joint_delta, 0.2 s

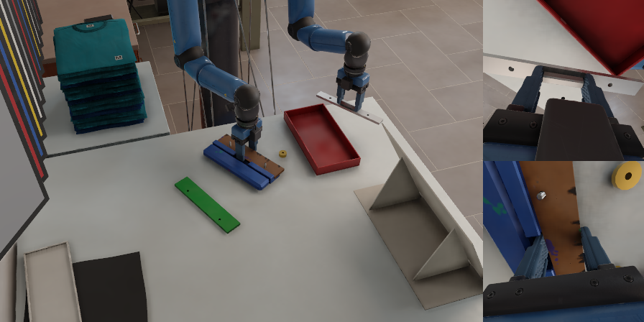R joints -6 -4 106 0 -102 -11, 405 -179 22, 0 0 -100, -30 95 0, 49. L joints -2 2 113 0 -112 -70, 443 200 96, 4 0 -100, -95 -31 -4, 59. Torso joints 677. Camera 1445 -810 1186, -61 36 -70, 51 86 0

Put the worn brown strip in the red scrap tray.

R500500504500495500489 L500500501500499500489
